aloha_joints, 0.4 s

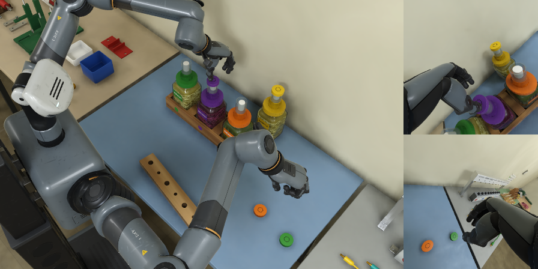R joints 112 112 -101 129 73 -84 82, 500 -419 250, -1 0 -100, 71 -70 -1, 26, tips 17 26 124, 25 68 124, 6 68 125, -13 40 66. L joints 127 52 -108 85 -80 60 -123, 607 20 262, 0 -1 -100, -100 0 0, 48, tips 18 -14 125, 26 -78 125, 6 -79 125, -13 -40 67. Torso joints 550. Base. Camera -1 -706 1207, 35 47 -81, 81 -58 1
[2.209, 0.909, -1.885, 1.487, -1.393, 1.055, -2.145, 0.50, 0.018, -0.014, 0.125, 0.026, -0.078, 0.125, 0.006, -0.079, 0.125, -0.013, -0.040, 0.067, 1.947, 1.962, -1.756, 2.254, 1.280, -1.473, 1.430, 0.27, 0.017, 0.026, 0.124, 0.025, 0.068, 0.124, 0.006, 0.068, 0.125, -0.013, 0.040, 0.066, 0.550, 0.000, 0.000, 0.000]

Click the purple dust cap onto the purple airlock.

[2.241, 0.942, -1.883, 1.578, -1.415, 1.066, -2.080, 0.49, 0.017, -0.014, 0.124, 0.027, -0.079, 0.125, 0.006, -0.079, 0.125, -0.013, -0.040, 0.067, 1.946, 1.963, -1.757, 2.255, 1.279, -1.471, 1.431, 0.27, 0.016, 0.025, 0.124, 0.025, 0.067, 0.124, 0.006, 0.068, 0.125, -0.013, 0.041, 0.066, 0.550, 0.000, 0.000, 0.000]
